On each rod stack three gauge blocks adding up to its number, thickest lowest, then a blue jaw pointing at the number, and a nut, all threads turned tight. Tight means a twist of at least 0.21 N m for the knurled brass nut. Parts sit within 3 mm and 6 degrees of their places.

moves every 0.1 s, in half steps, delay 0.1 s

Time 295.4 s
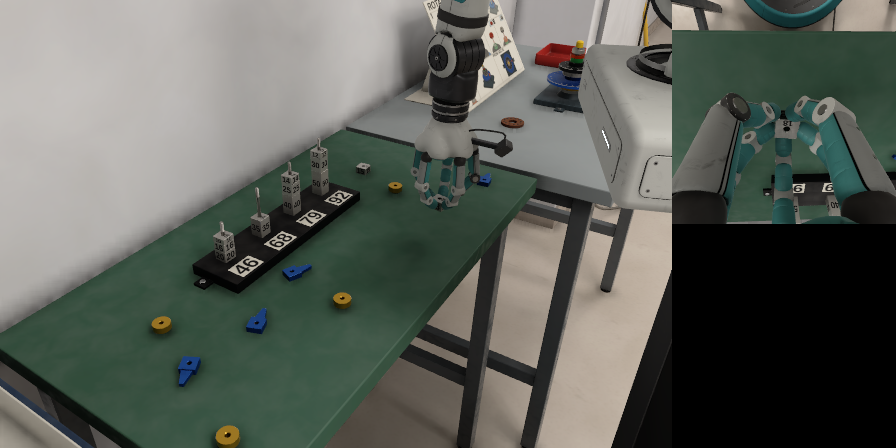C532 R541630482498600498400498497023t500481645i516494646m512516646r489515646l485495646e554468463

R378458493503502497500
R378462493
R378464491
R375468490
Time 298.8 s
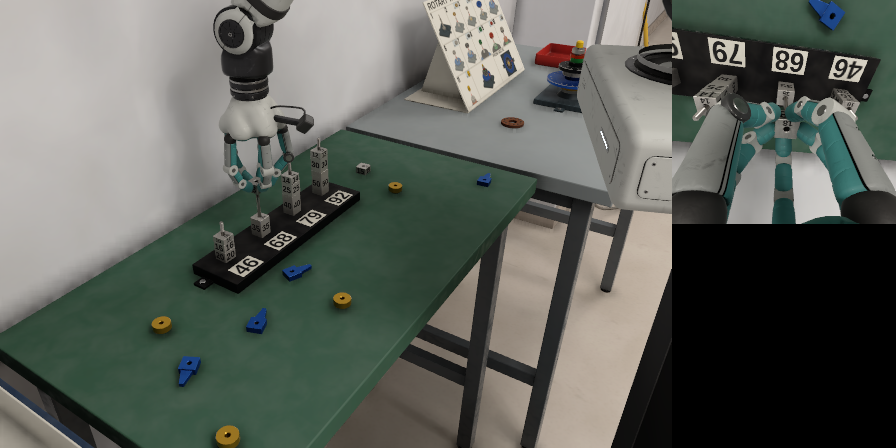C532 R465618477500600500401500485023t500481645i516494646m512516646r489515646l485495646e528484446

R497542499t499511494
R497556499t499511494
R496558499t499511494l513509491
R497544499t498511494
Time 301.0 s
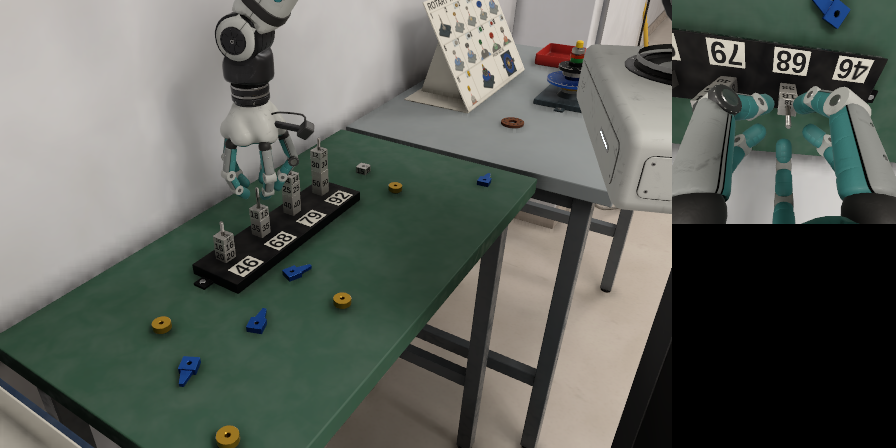C532 R465618478499600501401499486042t500470647i528491646m517523647r483523647l473491646e528484446

R560464585
R566480593499502498500
R568490595499502498500
R569494596500504500500
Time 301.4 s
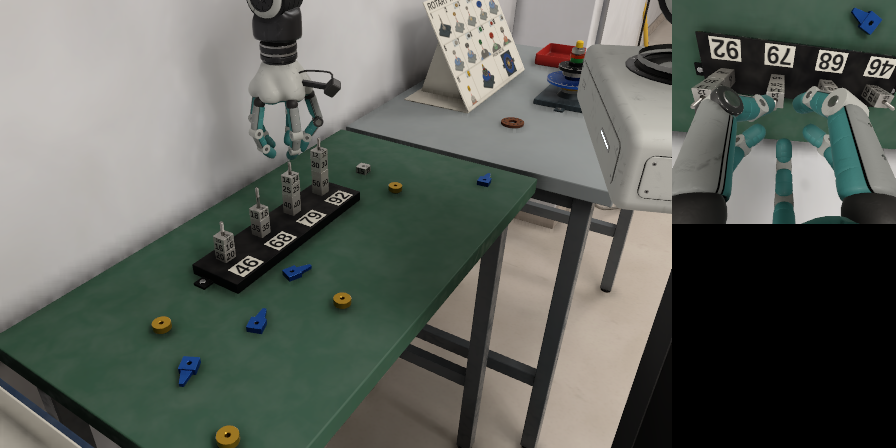C532 R477608495500600500401500487041t500472647i527491647m517524647r483523647l473491646e537476453

R569504596
R568518595501504497500
R567534593501504497500
R564546590
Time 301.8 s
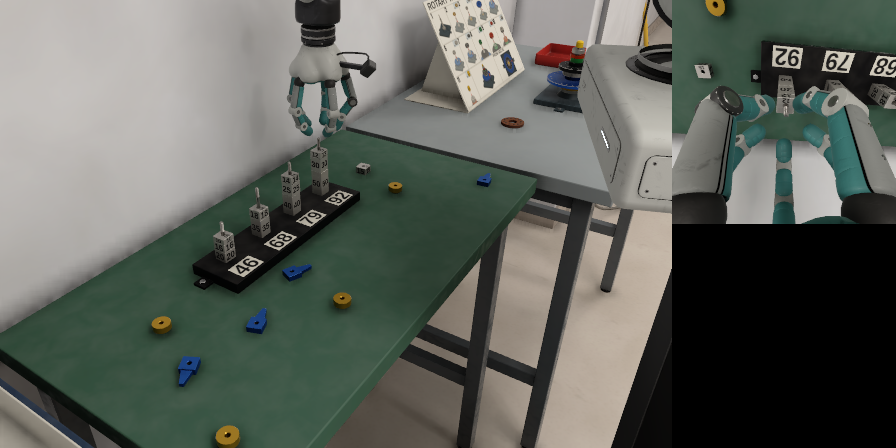C532 R493609516500600500401500489041t500472647i527491647m517524647r483523647l473491646e545476463

R559564581502502499500
R551578571502504499500
R546586564
R541584555
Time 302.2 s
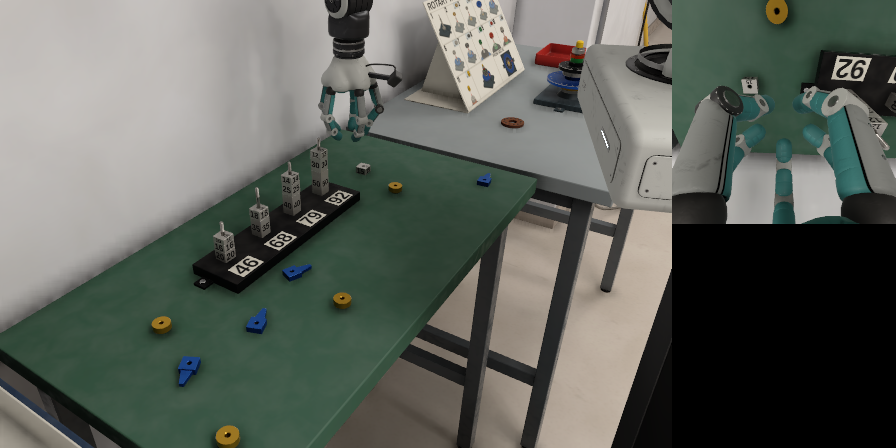C532 R506621535500600499400500492041t500472647i527491647m517524647r483523647l473491646e548486476

R526570537
R512550517
R501526504
hold
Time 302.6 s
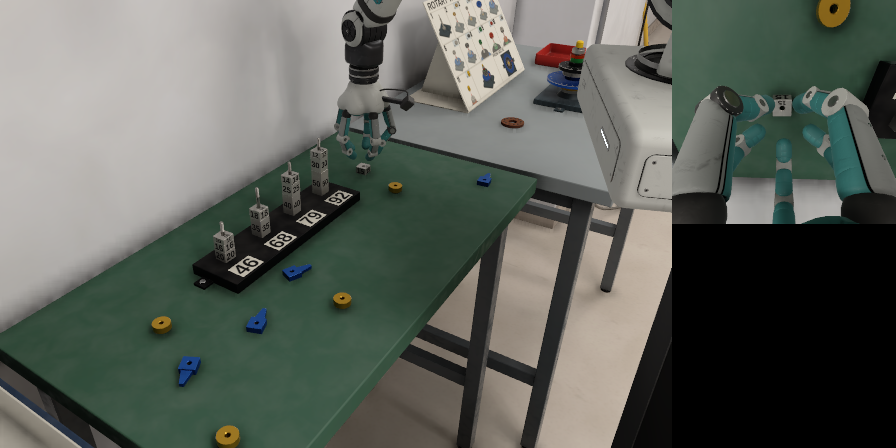C532 R512636544500600499400500492041t500472647i527491647m517524647r483523647l473491646e549498484

R497502499
hold
hold
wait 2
R497500497
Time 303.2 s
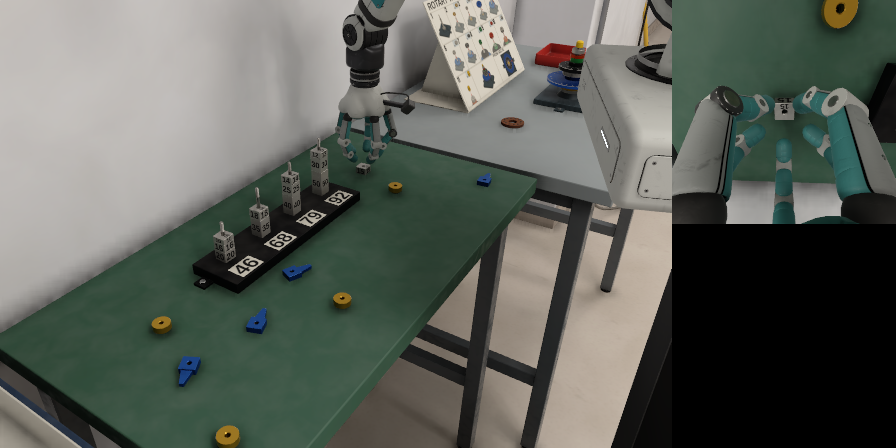C532 R513637544500600500400500492041t500472647i527491647m517524647r483523647l473491646e549499484

hold
hold
hold
R497514497
R497526497500502500500
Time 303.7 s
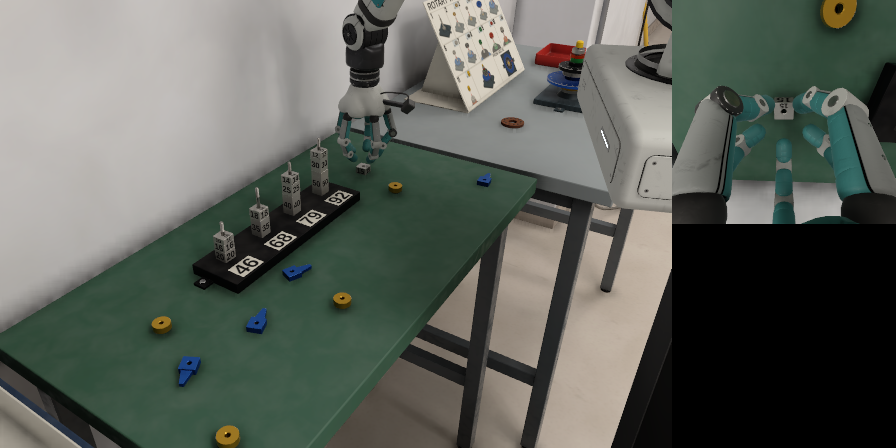C532 R513637544500600500400500492041t500472647i527491647m517524647r483523647l473491646e549499484

R499536496
R499536498
R497528499
R497518499
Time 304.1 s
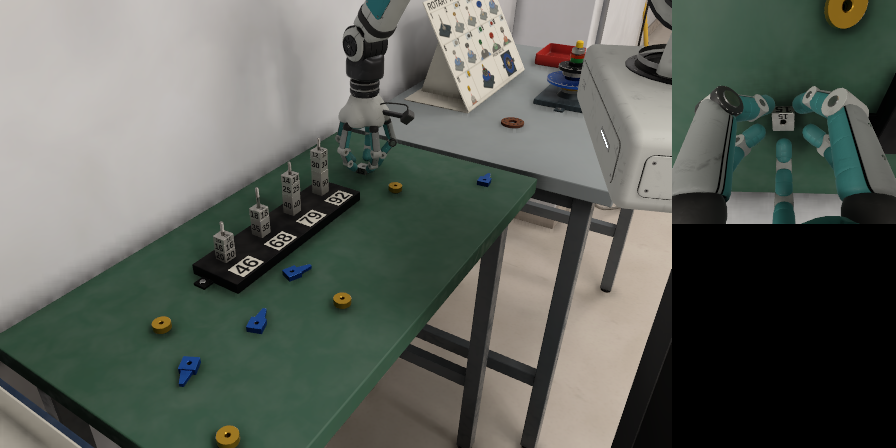C532 R513643544500600500400500493041t500472647i527491647m517524647r483523647l473491646e549503485

R497510497
hold
hold
hold
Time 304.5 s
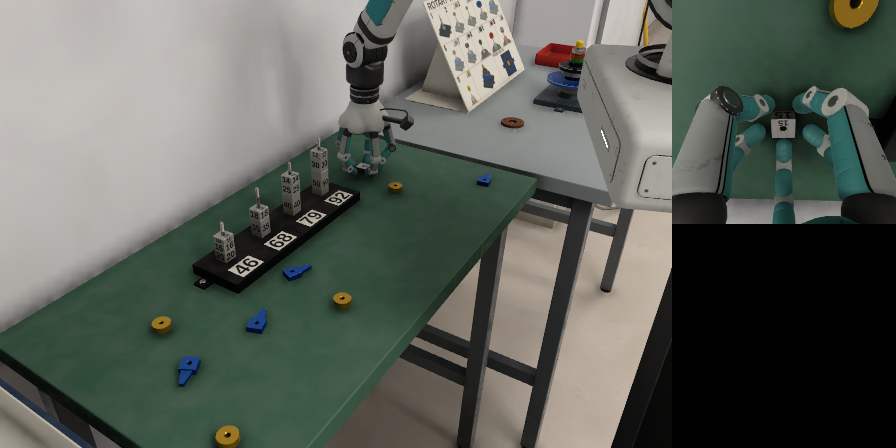C532 R512645544500600500400500493041t500472647i527491647m517524647r483523647l473491646e548505486

Rt500504500i496502499m498497500r502497500l503501500
Rt500505500i494502499m497496500r503496500l504501500
Rt500505500m497496500r503496500
Rt500505500i495502500m497495500r503496500l504501500
Rt500505500i496502500m497495500r503496500l504502500
Rt500505500i496502500m497495500r503496500l504502500
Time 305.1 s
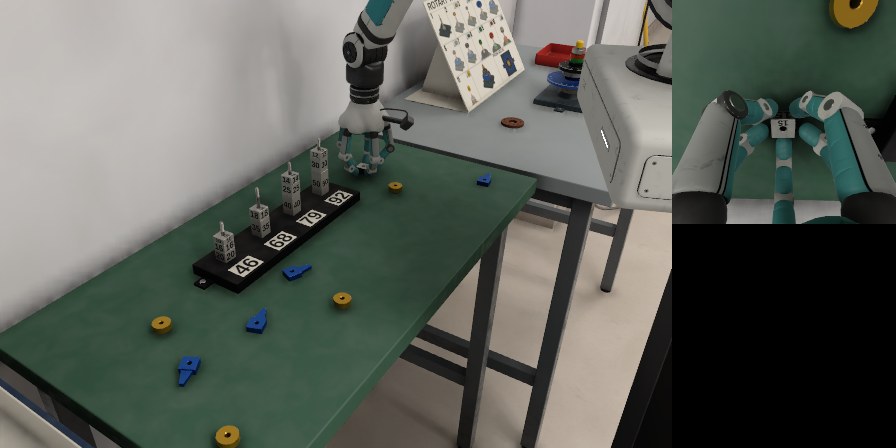C532 R512645544500600500400500493031t500477647i521493646m514520647r486519647l477492646e548505486

Rt500505500i495502500m497495500r503496500l504502500
Rt500500499i499500500m496495500r500499500l505501500
Rt500499499i500500499m498497499l505501500
Rt500507496i492503495m495493495r506492495l507502496
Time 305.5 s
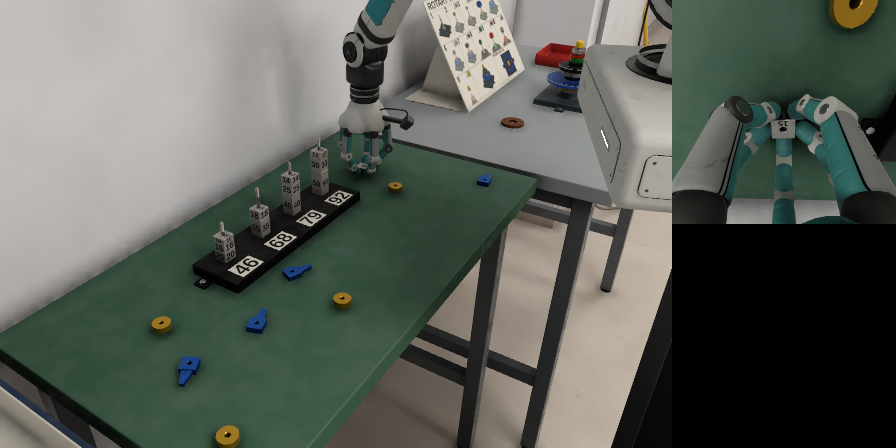C532 R512645544500600500400500493024t500480647i519494647m511515648r488517648l480494647e548505486

Rt500513494i484506491m490488490r511485490l514505491
Rt500517491i478508487m487483486r515480486l520507486
R497490499t500515492
R497470497t500514493i484508490m487483487
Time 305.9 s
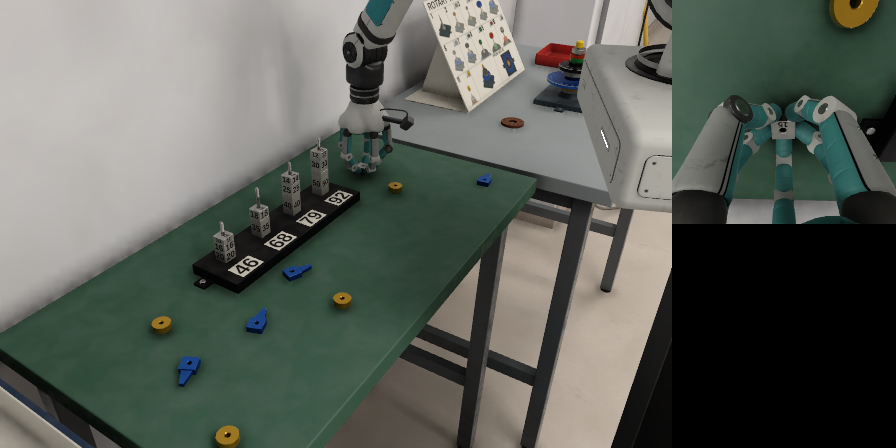C532 R512645544500600500400500493021t500483646i515493645m511514646r488516647l482494646e548505486

R489442487i487510491r513480486
R478416470t500512494i489512493m486483487
R467400455
R456396443499502498500i489513492r512479486l518507488
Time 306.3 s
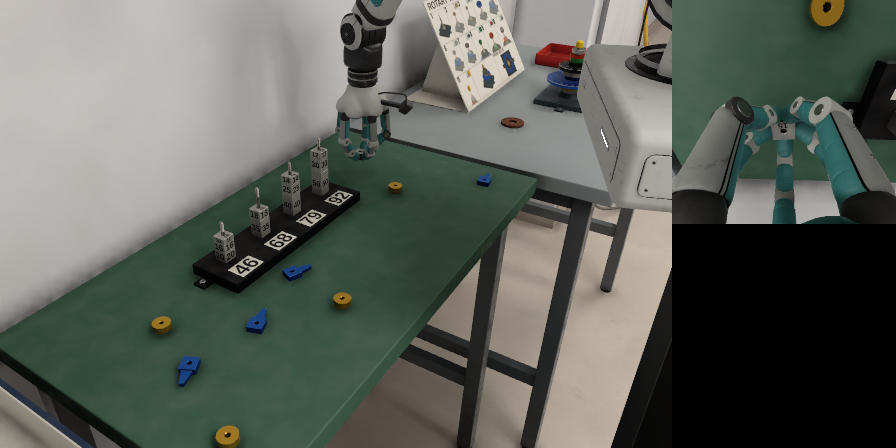C532 R511633541499600500400499493020t500484645i512492644m511514646r489517647l483494645e549495482

R448404434
R441416426499502498500i490514492
R435438415
R427464403498502501500i490515491m485483486
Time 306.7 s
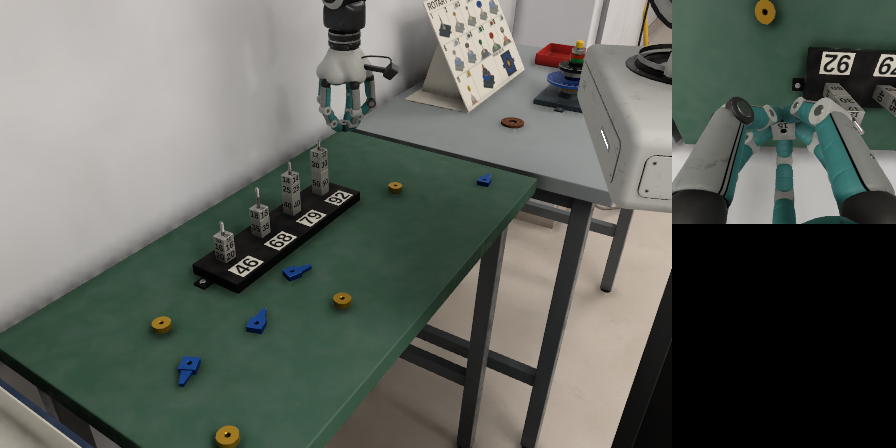C532 R501612528500600501400500494020t500484645i512492645m511514646r488517647l482494645e548479469

R422486396498504501500
R420500397i491515492r512478486
R420508397499502498500
R422512396
